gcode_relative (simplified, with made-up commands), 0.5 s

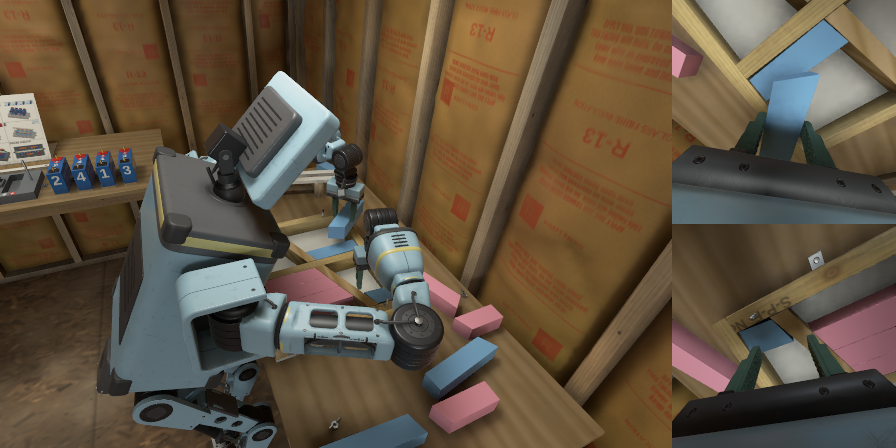R 446 -123 100, 0 0 -100, -97 23 0, 63. L 485 150 140, 1 0 -100, -67 74 0, 49. Base. Camera 26 -748 843, 35 73 -59, 91 -41 4

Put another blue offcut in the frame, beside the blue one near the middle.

T1 G91 G1 X68.7 Y-18.0 Z-0.2 A-0.1 B0.0 C-48.2 S62.6
T2 G91 G1 X-61.5 Y6.3 Z0.7 A-0.1 B0.2 C-26.5 S46.5
